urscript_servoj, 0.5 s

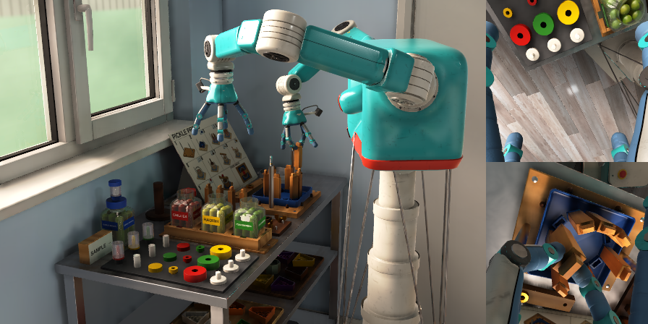R joints 37 100 -65 126 96 -62 -11, 262 -424 195, -15 14 -98, 72 69 -1, 10, tips 0 -11 122, 83 0 119, 0 12 121, -75 0 122. L joints 106 41 -92 88 -69 79 -26, 479 104 369, 0 0 -100, 0 -100 0, 126, tips 0 73 123, 73 0 123, 0 -73 123, -73 0 123. Torso joints 493. Base. Camera 346 1711 732, 5 -96 -27, -100 -5 -1
servoj([0.6484, 1.7503, -1.1264, 2.1923, 1.6728, -1.0801, -0.1953]) # right
rq_move(235) # right
set_thumb([0.000, -0.011, 0.122]) # right
set_index([0.083, 0.000, 0.119]) # right
set_middle([0.000, 0.012, 0.121]) # right
set_ring([-0.075, 0.000, 0.122]) # right
servoj([1.8512, 0.7228, -1.6142, 1.5384, -1.1960, 1.3753, -0.4558]) # left
rq_move(0) # left
set_thumb([0.000, 0.073, 0.123]) # left
set_index([0.073, 0.000, 0.123]) # left
set_middle([0.000, -0.073, 0.123]) # left
set_ring([-0.073, 0.000, 0.123]) # left
set_torso([0.493])
set_base([0.000, 0.000, 0.0000])

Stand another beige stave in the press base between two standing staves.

servoj([0.5797, 1.6328, -1.1749, 2.1157, 1.5422, -1.0156, -0.1682]) # right
rq_move(255) # right
set_thumb([0.000, 0.005, 0.112]) # right
set_index([0.085, 0.000, 0.117]) # right
set_middle([0.000, -0.011, 0.106]) # right
set_ring([-0.075, 0.000, 0.121]) # right
set_base([0.000, 0.000, -0.0006])
